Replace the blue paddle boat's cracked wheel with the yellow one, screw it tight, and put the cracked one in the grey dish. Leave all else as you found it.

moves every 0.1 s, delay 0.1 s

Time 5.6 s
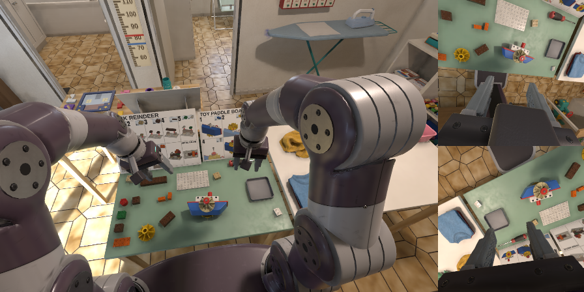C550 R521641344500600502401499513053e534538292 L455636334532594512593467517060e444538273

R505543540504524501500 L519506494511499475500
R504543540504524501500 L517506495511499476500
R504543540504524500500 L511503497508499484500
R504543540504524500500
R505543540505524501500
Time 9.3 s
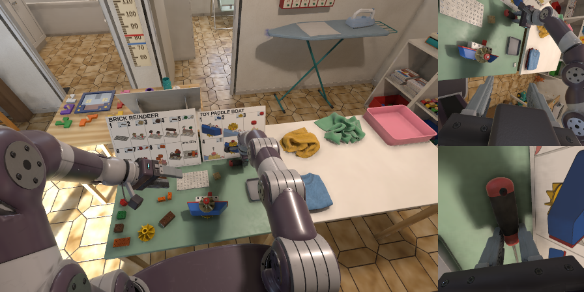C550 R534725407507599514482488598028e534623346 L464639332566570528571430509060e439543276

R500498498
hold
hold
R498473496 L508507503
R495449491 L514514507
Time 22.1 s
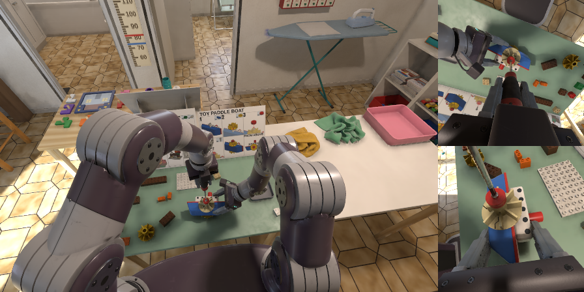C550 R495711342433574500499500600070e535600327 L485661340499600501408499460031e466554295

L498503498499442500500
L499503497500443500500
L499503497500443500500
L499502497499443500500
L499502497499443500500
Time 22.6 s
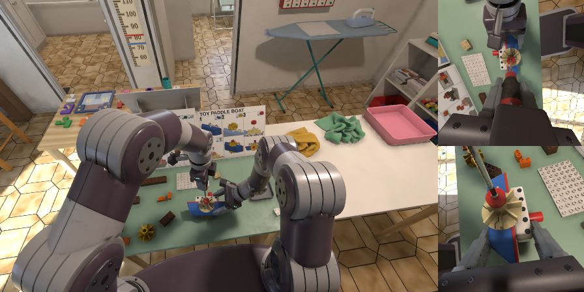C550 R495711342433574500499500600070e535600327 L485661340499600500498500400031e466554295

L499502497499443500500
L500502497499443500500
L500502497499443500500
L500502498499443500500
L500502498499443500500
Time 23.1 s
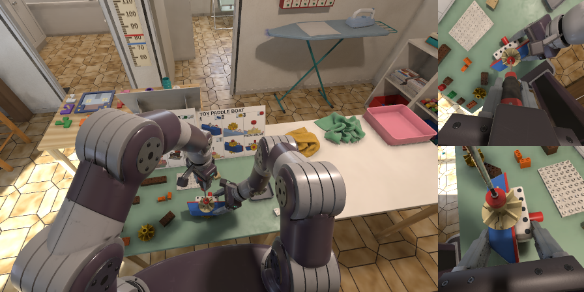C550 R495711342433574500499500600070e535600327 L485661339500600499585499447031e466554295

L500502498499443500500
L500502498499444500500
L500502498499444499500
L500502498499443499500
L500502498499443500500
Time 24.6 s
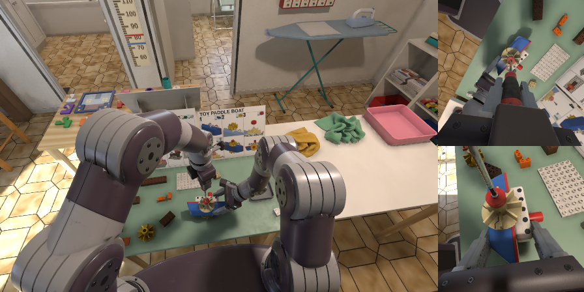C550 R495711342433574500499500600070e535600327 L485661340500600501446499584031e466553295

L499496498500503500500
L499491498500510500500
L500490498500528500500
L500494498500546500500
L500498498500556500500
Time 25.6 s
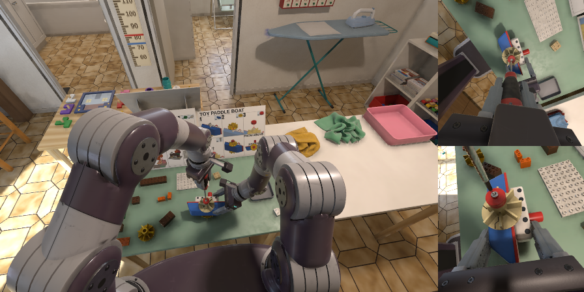C550 R495711342433574499499500600070e535600327 L485658339502600500561499579031e465552293

L499500498500557501500
L499500499500557500500
L498499499500557500500
L498499499501557500500
L499499499501557500500
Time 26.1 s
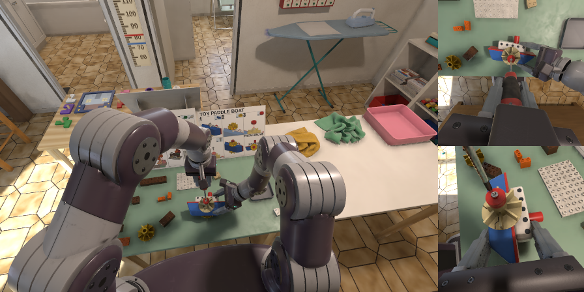C550 R495711342433574499499500600070e535600327 L485658339501600498599499486031e465552294

L499499499501557500500
L499499499500557500500
L499499500500557501500
L499499500501557501500
L499499500501557500500
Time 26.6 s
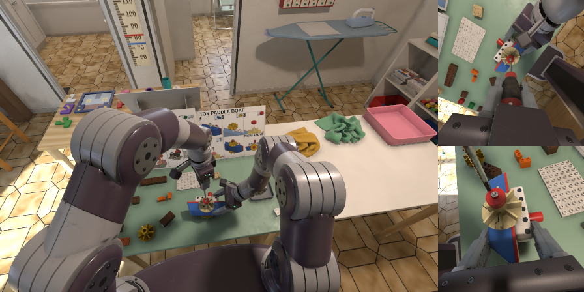C550 R495711342433574500499500600070e535600327 L485658339499600498537498407031e465553294

L499499499501556500500
L499499500501557500500
L500500500500557500500
L500500500500557500500
L500499499501557500500
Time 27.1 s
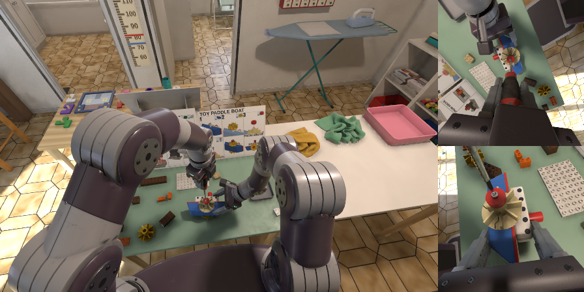C550 R495711342433574500499500600070e535600327 L485658340498600500439499421031e466553294

L500499499501554500500
L500499499500534500500
hold
hold
hold
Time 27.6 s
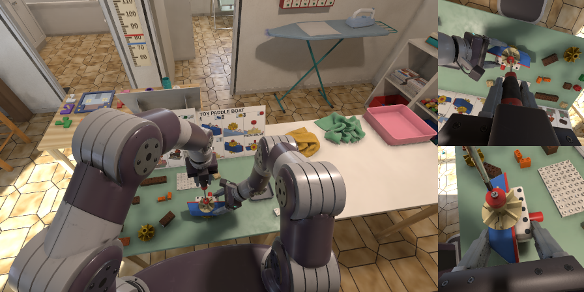C550 R495711342433574500499500600070e535600327 L485659340499600500402499482031e466553294

L500502499
L500505499500501500500
L500506499
L499505499501496500500
L499503498500476500500
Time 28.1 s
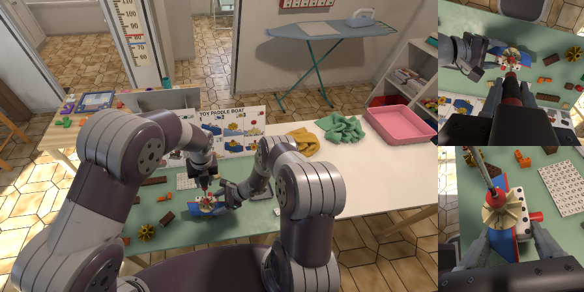C550 R495711342433574500499500600070e535600327 L485660340499600501402499482031e466554295

L498503498500455500500
L498503498499445500500
L498502498499442500500
L499502497500441500500
L499502497500441500500
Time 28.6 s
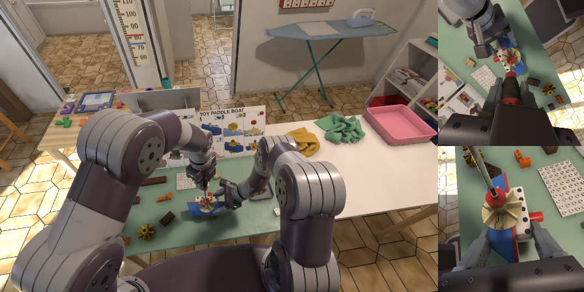C550 R495711342433574500499500600070e535600327 L485661340499600500449499414031e466554295

L499502497499442500500
L499502498499442500500
L499502498499442500500
L500502497499442500500
L500502497499442500500
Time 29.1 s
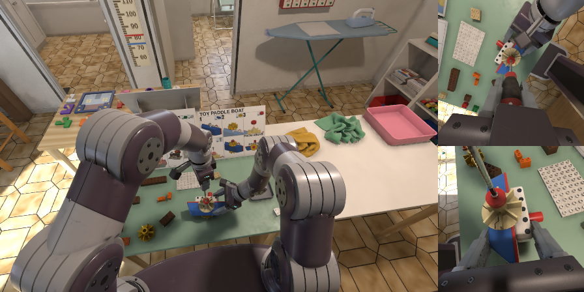C550 R495711342433574500499500600070e535600327 L485661340500600499550499414031e466554295

L500502498499441500500
L500502498499442499500
L500502498500442499500
L500502498500442500500
L501502499499442500500
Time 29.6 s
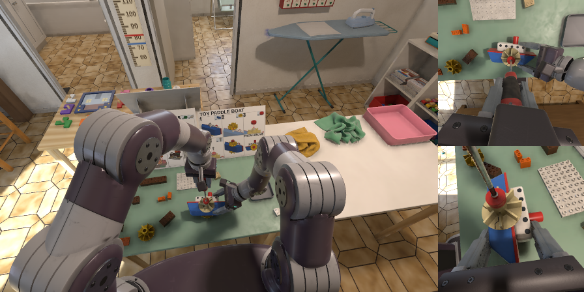C550 R495711342433574500499500600070e535600327 L485661339501600499600499502031e465554295

L500502499499441500500
L500502499500441499500
L500502499500442500500
L500502499500442500500
L499502499500442500500
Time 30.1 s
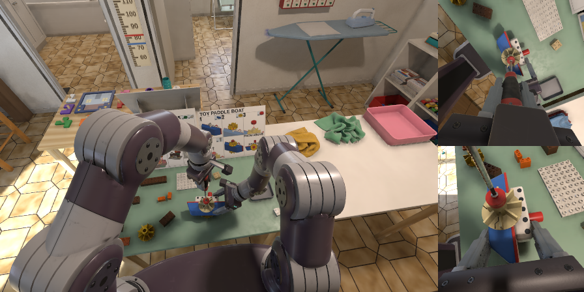C550 R495711342433574500499500600070e535600327 L486660340501600500547499588031e466553295

L499502500500442499500
L499502500499442499500
L499502500500446500500
L499502499500465500500
L499502498500487500500
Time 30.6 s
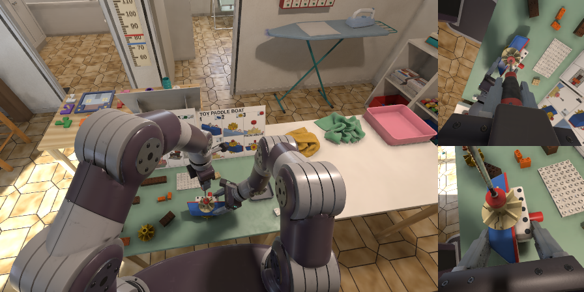C550 R495711342433574500499500600070e535600327 L485660340501600501451499587031e466553295

L499502499500497500500
hold
hold
L500496498500503500500
L500491498500510500500
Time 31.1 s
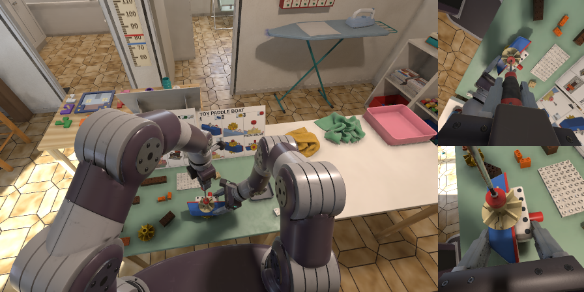C550 R495711342433574500499500600070e535600327 L485660340501600501447499585031e466553295

L500490498500528500500
L500494498501546500500
L499498498501555500500
L499499498500557501500
L499500498500557501500
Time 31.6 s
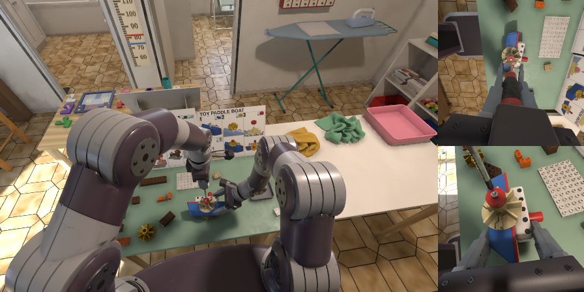C550 R495711342433574500499500600070e535600327 L485658340501600501524499597031e465552293

L500500498500557500500
L499499498500557500500
L499499498500556500500
L499499498500557500500
L499499498501557500500
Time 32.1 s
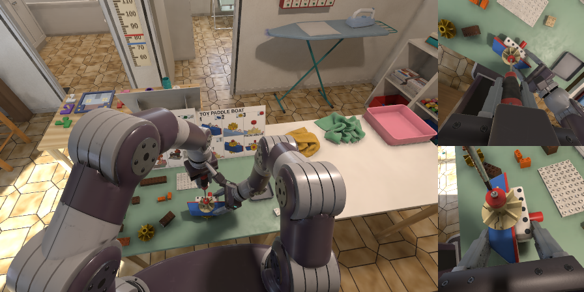C550 R495711342433574500499500600070e535600327 L485658339501600499593499538030e465552293

L498499499501557500500
L498500499500557500500
L498500499500556501500
L499499499501556501500
L499499499501557500500
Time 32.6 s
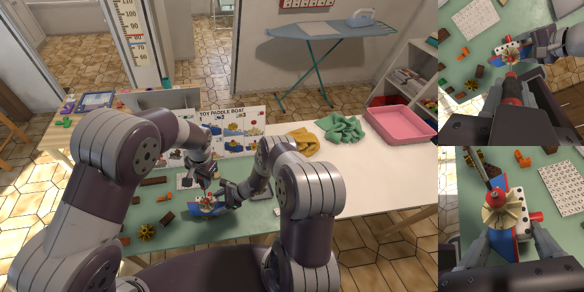C550 R495711342433574499499500600070e535600327 L485658339499600498572499431030e465553294

L499499499500557500500
L499499500500557500500
L500499500501557500500
L500499500501557500500
L499499500501557500500
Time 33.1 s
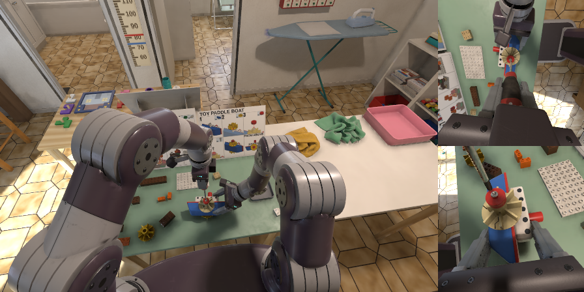C550 R495711342433574499499500600070e535600327 L485658340499600499486499401030e465553294

L499499500501557500500
L500499500501558500500
L500499499501557500500
L500500499500553500500
L500503499500533500500
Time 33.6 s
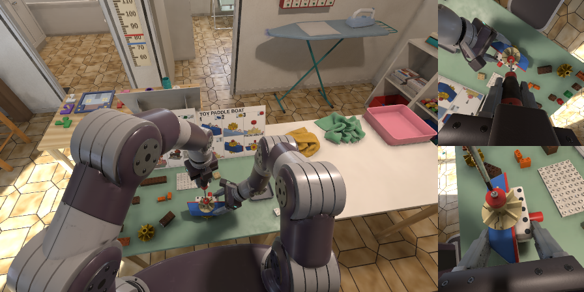C550 R495711342433574500499500600070e535600327 L485658340499600501407499462030e465553293

L500505499500513500500
L500505499
L500504499501496500500
L499503498500476500500
L498503498500455500500
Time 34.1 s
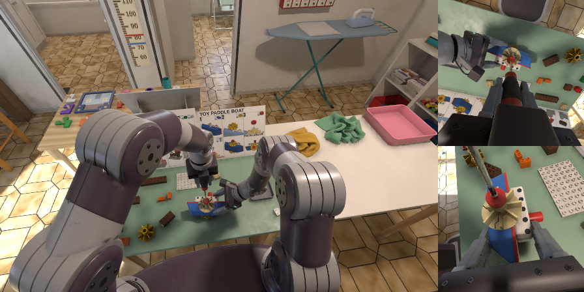C550 R495711342433574500499500600070e535600327 L485660340499600501405499469031e466554295

L498503498499444499500
L498502498499441500500
L499502498499442500500
L499502497499442500500
L499502497499442500500
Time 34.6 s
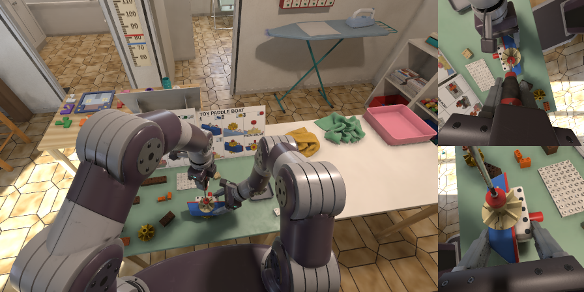C550 R495711342433574500499500600070e535600327 L485660340499600500468499405031e466554295

L499502497499441500500
L499502497499441500500
L500502497499441500500
L500502498499441500500
L500502498499442500500
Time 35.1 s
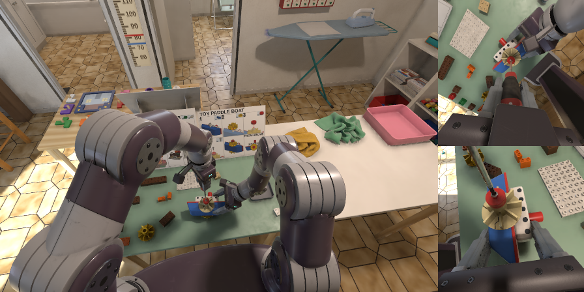C550 R495711342433574500499500600070e535600327 L485660340500600499575499434031e466554295

L500502498499442499500
L500502498500441499500
L500502498500441500500
L500502499499441500500
L500502499499442499500
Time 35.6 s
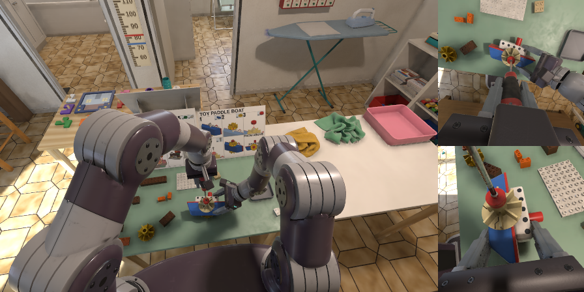C550 R495711342433574500499500600070e535600327 L485660340501600499594499533031e465554295

L500502499500442500500
L500502499500442500500
L500502499500441500500
L499502499500441499500
L499502500500441499500
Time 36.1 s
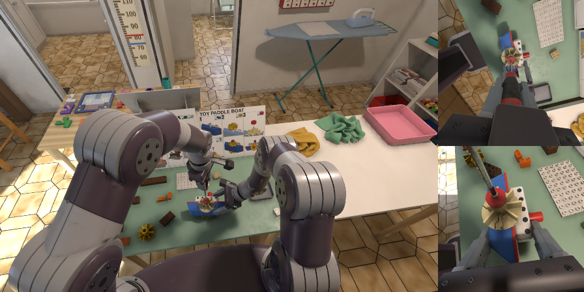C550 R495711342433574500499500600070e535600327 L486660340501600501527499596031e465553294

L499502500499441500500
L499502500499445500500
L499502499500465500500
hold
hold
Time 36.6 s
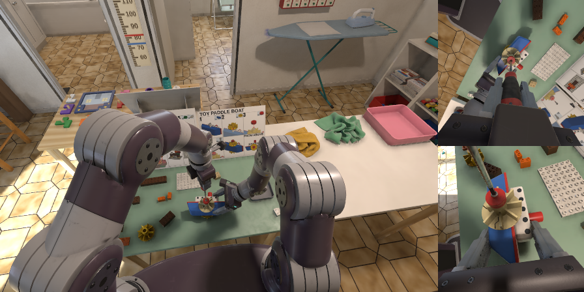C550 R495711342433574500499500600070e535600327 L485660340501600501447499585031e466553295

hold
L499496498500503500500
L499491498500509500500
L500490498500528500500
L500495498500546500500
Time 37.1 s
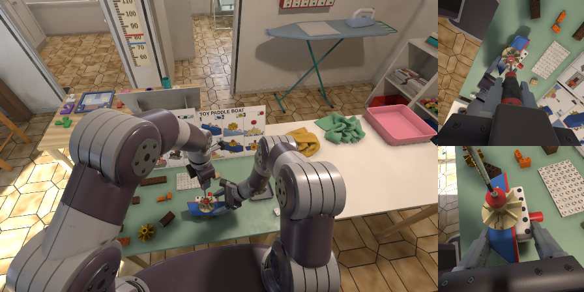C550 R495711342433574499499500600070e535600327 L485658340501600502456499590030e465552293

L500498498500555501500
L500499498500557500500
L500499498500557500500
L499500498501557500500
L499500498501557500500
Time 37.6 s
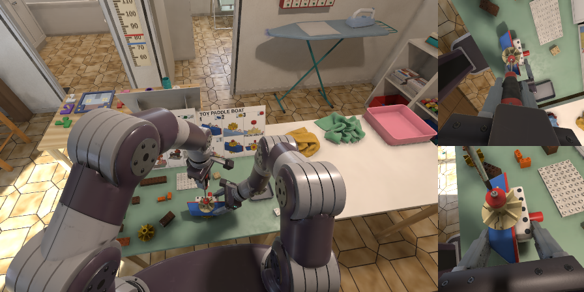C550 R495711342433574499499500600070e535600327 L486658339501600500552499585030e465552293

L499499498500557500500
L499499498500557501500
L498499498500557501500
L498499499500557500500
L498499499500557500500
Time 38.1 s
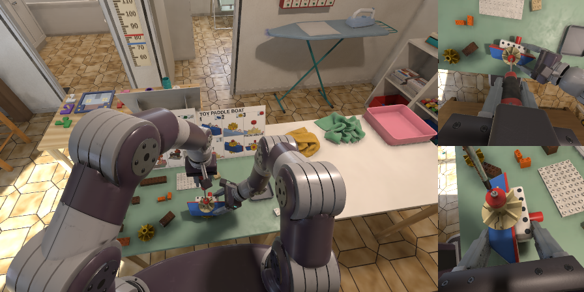C550 R495711342433574500499500600070e535600327 L485658339500600498600500497030e465552293

L499500499501557500500
L499500499501557500500
L499499500501557500500
L499499500501557500500
L499499500501557500500
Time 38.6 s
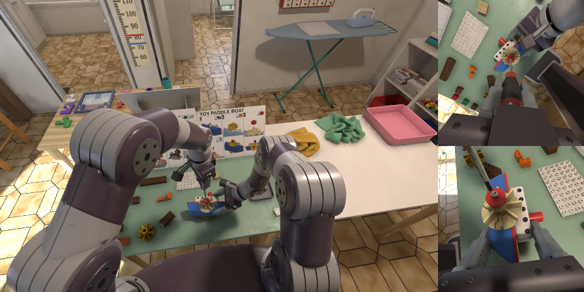C550 R495711342433574500499500600070e535600327 L485658339499600499538499407030e465553294

L499499499501557501500
L499499499501557501500
L500499500500557500500
L500499500500557500500
L500499500501557500500
